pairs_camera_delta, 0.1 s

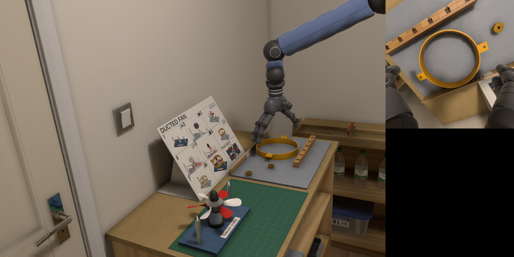R 364 24 1595, 10 93 35, -86 26 -43, 152, tips 0 -115 159, 15 110 166, -15 109 166. Base. Camera 705, -10 -93 -35

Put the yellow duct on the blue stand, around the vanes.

position x=+0 y=+0 z=+0 thumb thumb_x=+0 thumb_y=-3 thumb_z=-3 index index_x=+0 index_y=+9 index_z=-6 middle middle_x=+0 middle_y=+9 middle_z=-6 | base forward=+0 left=+0 turn_left=+0.0
